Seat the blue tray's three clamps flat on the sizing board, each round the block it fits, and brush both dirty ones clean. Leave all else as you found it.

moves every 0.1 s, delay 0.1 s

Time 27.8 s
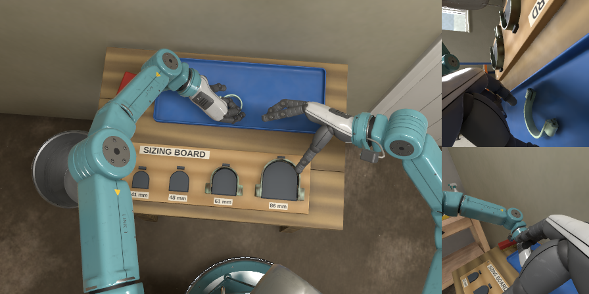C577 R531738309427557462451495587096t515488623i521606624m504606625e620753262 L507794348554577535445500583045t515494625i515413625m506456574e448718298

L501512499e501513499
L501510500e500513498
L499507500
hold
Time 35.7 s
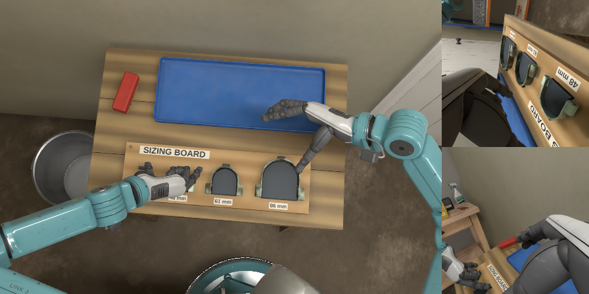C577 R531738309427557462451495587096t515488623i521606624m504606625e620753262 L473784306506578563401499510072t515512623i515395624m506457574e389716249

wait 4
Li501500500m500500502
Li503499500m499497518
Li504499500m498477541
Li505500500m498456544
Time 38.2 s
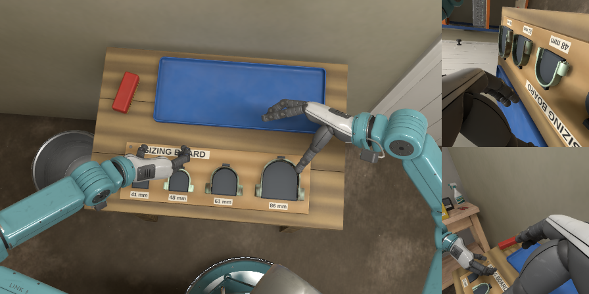C577 R531738309427557462451495587096t515488623i521606624m504606625e620753262 L467785316508577564401499514072t515496625i521412625m504405625e389716250

L472502540503506499500t500495500m500505500
L471501543503506499500t500501500i500501500m500500499
L471501543503506499500t500494500i500503500m500501500
L471501544503506499500t500499500i500501500m500502500
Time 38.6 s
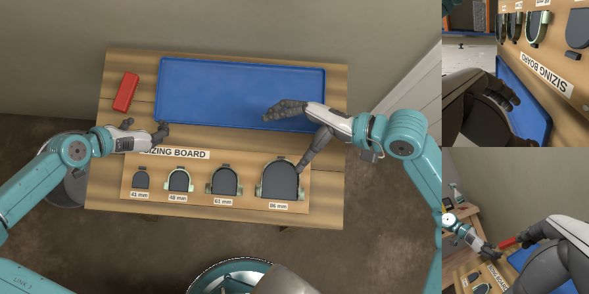C577 R531738309427557462451495587096t515488623i521606624m504606625e620753262 L456785332514574565402500521056t515489625i521418625m504417625e392719255

L472502542503505500500t500495499i500504499
L477505534503504500500t500502500i500499500e515517522
L483508524502503500500i500499500e514517517
L490507512
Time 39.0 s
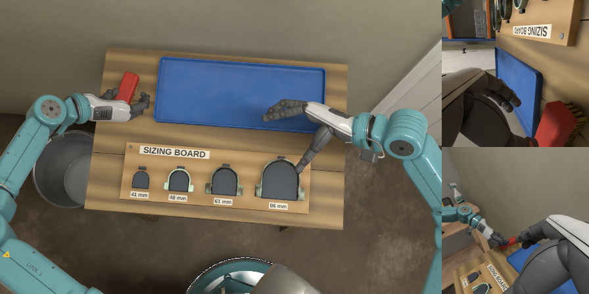C577 R531738309427557462451495587096t515488623i521606624m504606625e620753262 L445786351522571567405500530051t515485624i521420625m504418625e398725265

L496502505t500501500
hold
hold
L499508500
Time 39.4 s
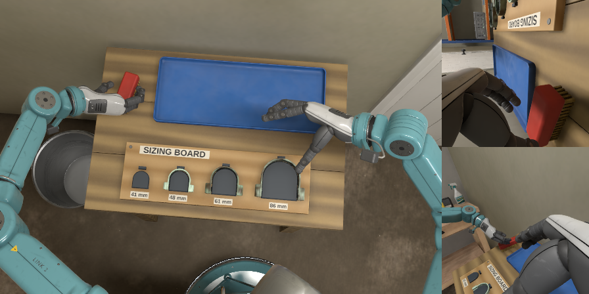C577 R531738309427557462451495587096t515488623i521606624m504606625e620753262 L442788354522571567405500532054t515488625i521419625m504418625e400728267

L499516500e503513500
L500520500e505517500
L500519499e505515500
L499511499e503509500
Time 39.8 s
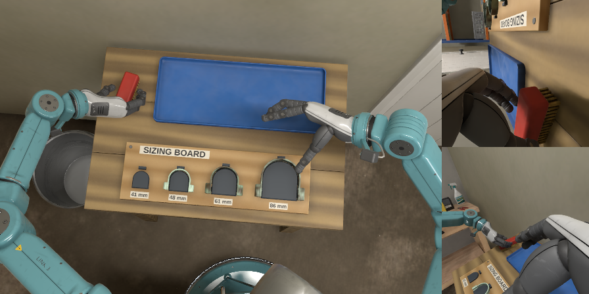C577 R531739309427557462451495587096t515488623i521606624m504606625e620753262 L442793355522571567405500532054t515488625i521419625m504418625e401732267

hold
hold
Lt500497500i500503500m500503500
Lt500495500i500505500m500505500
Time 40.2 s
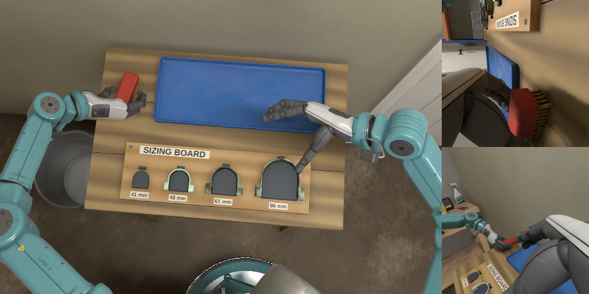C577 R531738309427557462451495587096t515488623i521606624m504606625e620753262 L442796354522571567405500532054t515488625i521419625m504418625e402734267

Li500505500m500505500
Lt500496500i500505500m500505500
Lt500496500i500505500m500505500
Lt500496500i500505500m500505500
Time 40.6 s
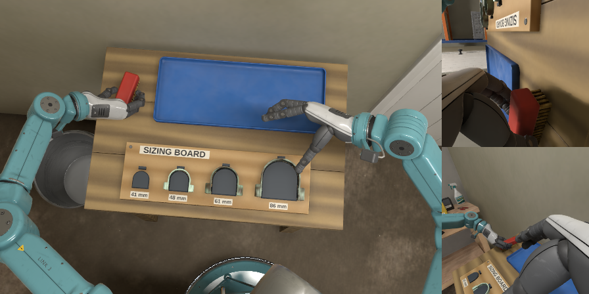C577 R531738309427557462451495587096t515488623i521606624m504606625e620753262 L442796354522571567405500531043t515483625i521425625m504425625e402734267

Lt500496500i500505500m500505500
Lt500496500i500505500m500505500
Lt500495500i500505500m500505500
Lt500499500i500501500m499500500
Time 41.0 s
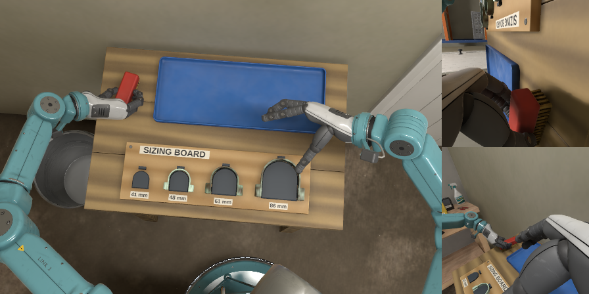C577 R531738309427557462451495587096t515488623i521606624m504606625e620753262 L442796354522571567405500531033t515479625i521431626m504431626e402734267

Lt500488497i500506498m500503498
Lt502477493i500513496m500506497
Lt503469490i499519494m501510497
Lt502471491
L500498500i499520494m500511497
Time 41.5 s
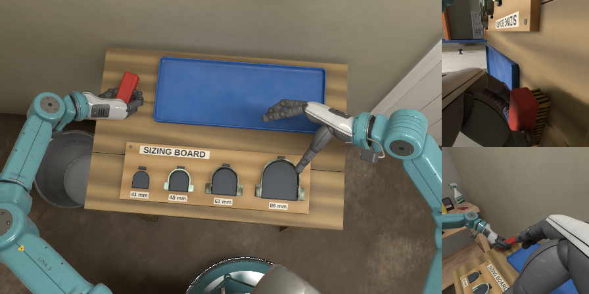C577 R531738309427557462451495587096t515488623i521606624m504606625e620753262 L442796354522571567405500531030t516476624i521431625m504431625e402734267

L500490500
L500481501t502471490
L500477500
L500478500
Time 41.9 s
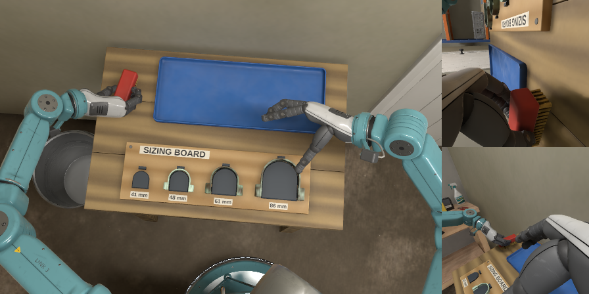C577 R531738309427557462451495587096t515488623i521606624m504606625e620753262 L442792354522571567405500531030t515477624i521432625m504431625e401732267

L500485500500501500500
hold
hold
hold
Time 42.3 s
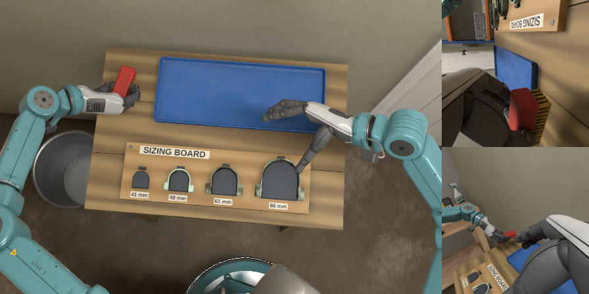C577 R531738309427557462451495587096t515488623i521606624m504606625e620753262 L442786354523571567405500532030t515476624i521432625m504431625e400730266

L509495491500505500500
L519490481500510500500
L528491471501514500500
L535496465500517500500
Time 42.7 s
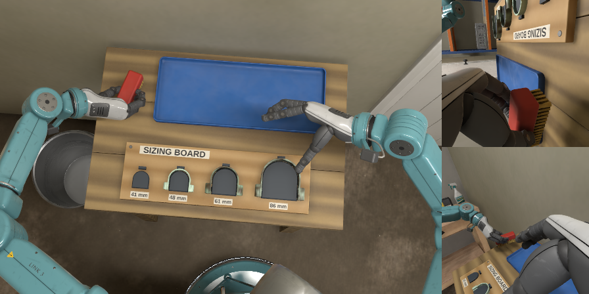C577 R531738309427557462450495587096t515488623i521606624m504606625e620753262 L447783349529571565409500541030t515476624i521432625m504431625e399729265

L538500463500518500500
L538500463500518499500
L538500462500518499500
L538500462500518500500
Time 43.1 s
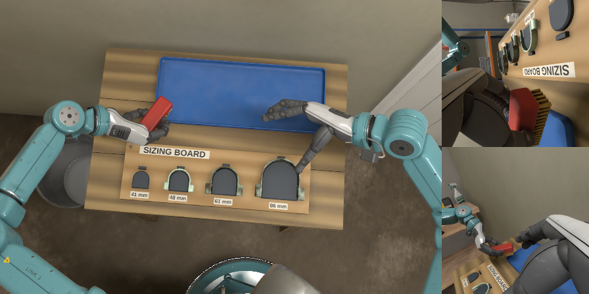C577 R531738309427557462450495587096t515488623i521606624m504606625e620753262 L463783333544570556422500563030t515476624i521432625m504431625e397729262

L538500463500519500500
L538500463499519500500
L539500463499518499500
L539500463499518499500e508503512
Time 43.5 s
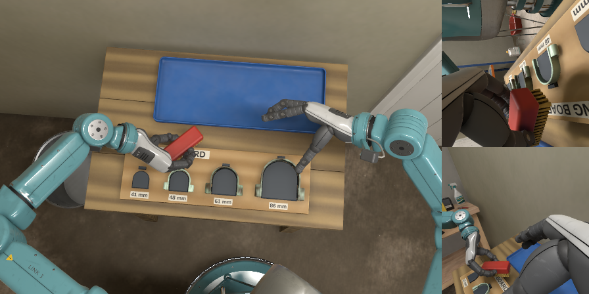C577 R531738309427557462450495587096t515488623i521606624m504606625e620753262 L479783316557570542441499581030t515476624i521432625m504431625e398730263

L538500463500518500500
L537500465500518500500
L533504469500516500500
L526506476500512499500
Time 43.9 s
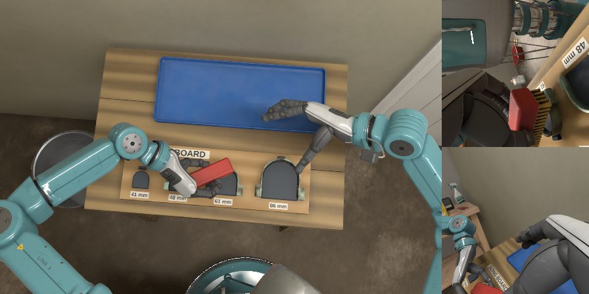C577 R531738309427557462450495587096t515488623i521606624m504606625e620753262 L495783300566570526464500593030t515476624i521432625m504431625e402733268

L515504486500507499500
hold
hold
hold
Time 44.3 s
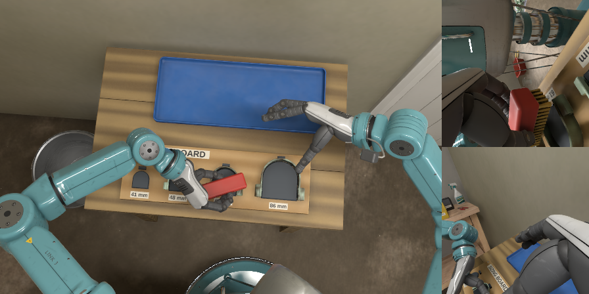C577 R531738309427557462450495587096t515488623i521606624m504606625e620753262 L501785294569570520472500596030t515476624i521432625m504431625e406735271

L499504500499500500500
L499508499
L500509499499500500500
L500508502
L501505513
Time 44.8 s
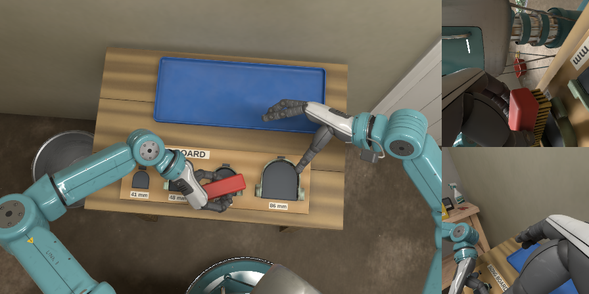C577 R531738309427557462451495587096t515488623i521606624m504606625e620753262 L500787294569570519472501596030t515476624i521432625m504431625e406737271

L502502526e512500513
L502502534500499501500
L502502530
L500502507
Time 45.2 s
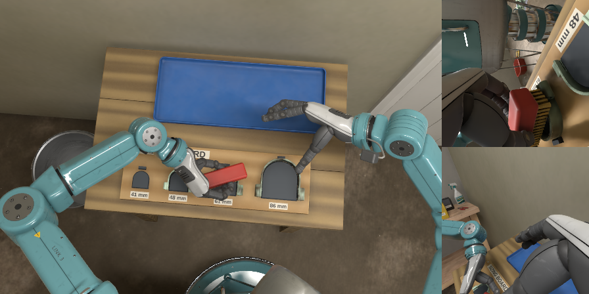C577 R531738309427557462451495587096t515488623i521606624m504606625e620753262 L501788303569570519472501596030t515476624i521432625m504431625e411737275

L498502483
L497502469
L498502470
L500502492e497498498
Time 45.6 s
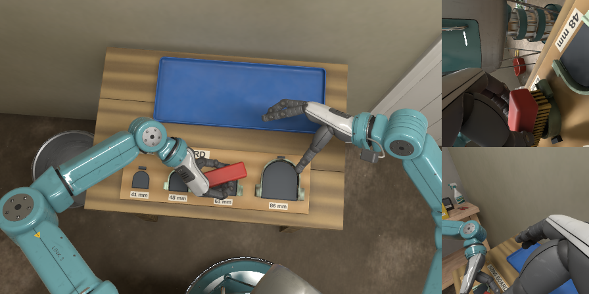C577 R531738309427557462450495587096t515488623i521606624m504606625e620753262 L501788299568570520472501596030t514477624i521432625m504431625e409737273

L501502517e509499510
L502502532e516502516
L502502530e516503515
L500502507e504501504
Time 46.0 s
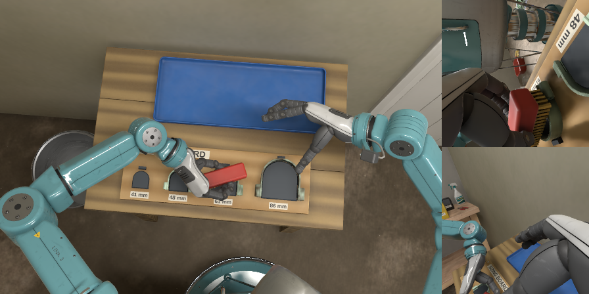C577 R531738309427557462451495587096t515488623i521606624m504606625e620753262 L501788303569570519472501596030t514477624i521432625m504431625e411737275

L498502483e491499492
L497502469e485498485
L498502470e487498486
L499502492t505471491m501511496e497500497
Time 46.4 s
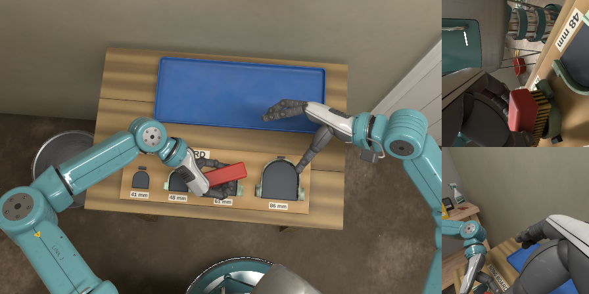C577 R531738309427557462450495587096t515488623i521606624m504606625e620753262 L501788299568570520472501596030t514477624i521432625m504431625e409737274

L501502517e509502509
L502502532e516503515
L502502530e516503515
L500502507e504501504
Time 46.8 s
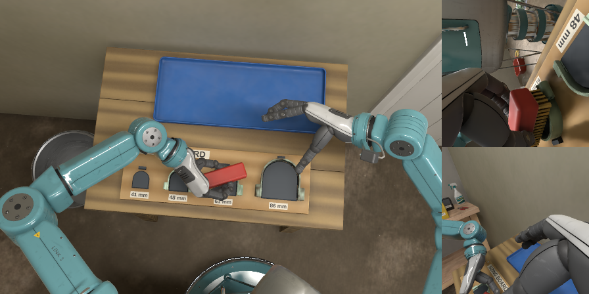C577 R531738309427557462451495587096t515488623i521606624m504606625e620753262 L501788303569570519472501596030t515477624i521432625m504431625e411737275

L499502484
L498502469
L497502469
L499502492
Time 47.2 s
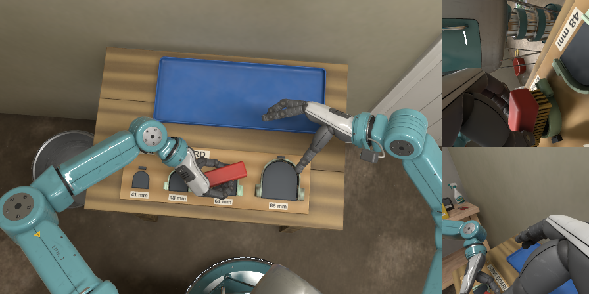C577 R531738309427557462450495587096t515488623i521606624m504606625e620753262 L501788300568570520472501596030t515477624i521432625m504432625e409737274

L501502517
L502502532
L502502530e516501516
L500502508e504498505
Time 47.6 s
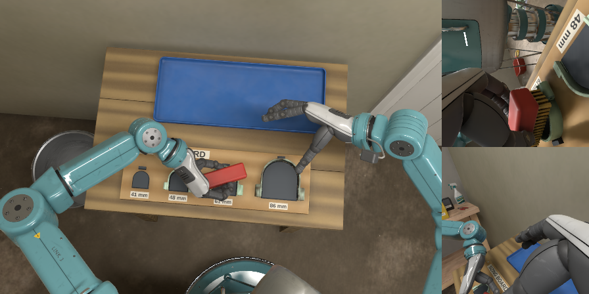C577 R531738309427557462451495587096t515488623i521606624m504606625e620753262 L501788301568570519472501596030t515477624i521432625m504431625e411738275

L499502483e491497493
L497502468
L498500467
L503492478
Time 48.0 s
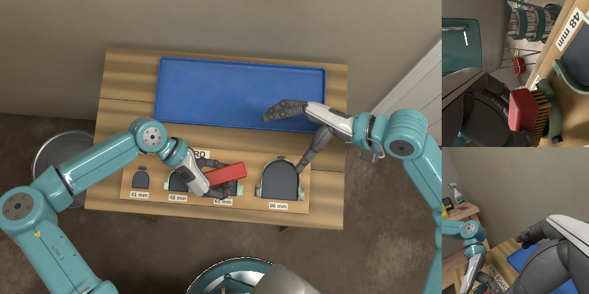C577 R531738309427557462451495587096t515488623i521606624m504606625e620753262 L501788299568570520472501596030t515477624i521432625m504432625e409737274

L512484491500501499500
L530487498501500497500
L545497498501500495500e523509520
L546502497501500495500
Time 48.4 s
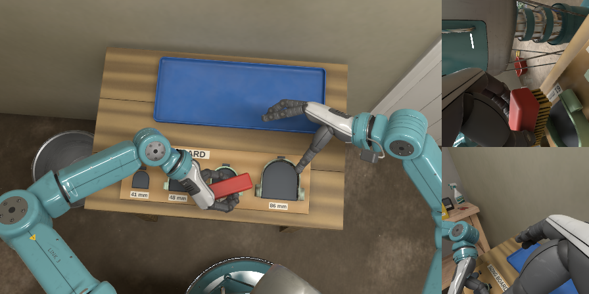C577 R531738309427557462451495587096t515488623i521606624m504606625e620753262 L504784294569570520472501596030t516477624i521432625m504432625e409737274

L538502498502500496500
L522501499
hold
L500500500
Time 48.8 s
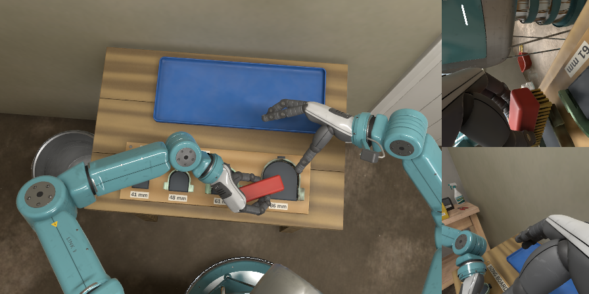C577 R531738309427557462451495587096t515488623i521606624m504606625e620753262 L522784292573565521472501596030t516477624i521432625m504432625e418741280

hold
hold
hold
L500504500
L500507500
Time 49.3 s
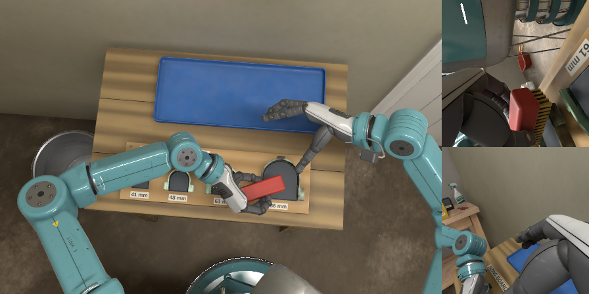C577 R531738309427557462451495587096t515488623i521606624m504606625e620753262 L522784292573565521472501596030t516477624i521432625m504432625e418741280

L500509500
L500508502499500501500
L501505514
L503502527
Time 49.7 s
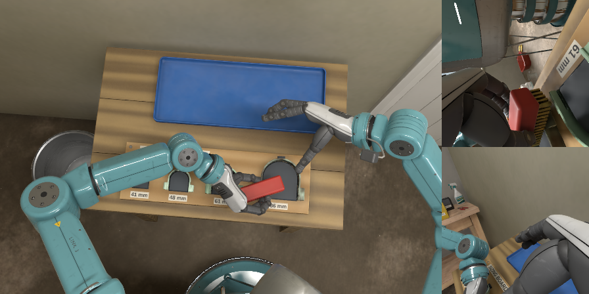C577 R531738309427557462451495587096t515488623i521606624m504606625e620753262 L522788293573566520472501596030t516477624i521432625m504432625e419742280

L506501538500500501500e521498515
L511501541500500503500e529495520
L526500533498500506500e539494524
L539500519497500509500t502471490e547493525
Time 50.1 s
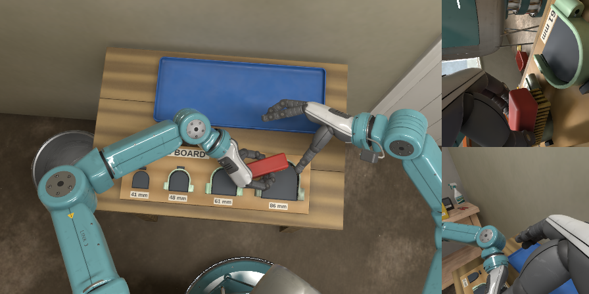C577 R531738309427557462451495587096t515488623i521606624m504606625e620753262 L526788308571568520472501596030t516477624i521432625m504432625e427742285

L545500502498500509500e545493520
L542501488499500506500e534495512
L528501472499499503500
L512501462
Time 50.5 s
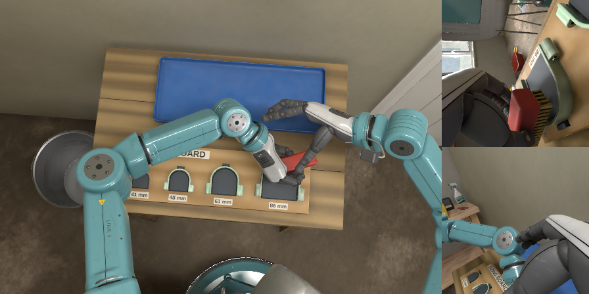C577 R531738309427557462450495587096t515488623i521606624m504606625e620753262 L543788306564575518472501596030t515477624i521432625m504432625e445739293

L502501459
L498501466
L499501492e497499500
L500501519e507498502
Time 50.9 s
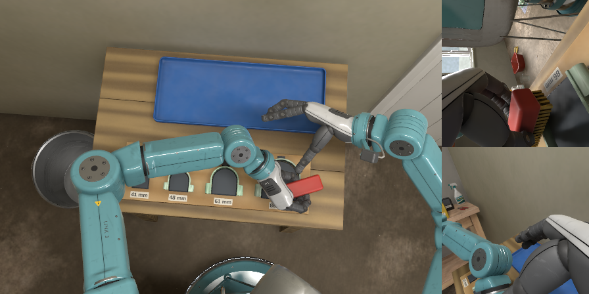C577 R531738309427557462450495587096t515488623i521606624m504606625e620753262 L544788292563575518472501596030t515477624i521432625m504432625e442740292

L499501537e512500503
L494501541e511501502
L480502533501500498500e496502499
L465502523502500496500e477503492
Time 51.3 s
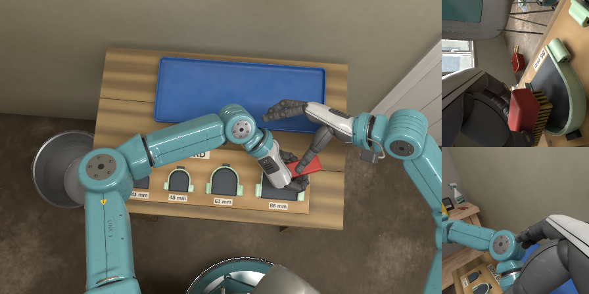C577 R531738309427557462451495587096t515488623i521606624m504606625e620753262 L543788306564575517472501596030t515477624i521432625m504432625e445739293

L455502507502500493500e460506484
L455502492503500491500e453507477
L467502475503500493500e456506476
L481502463502500496500e465504478
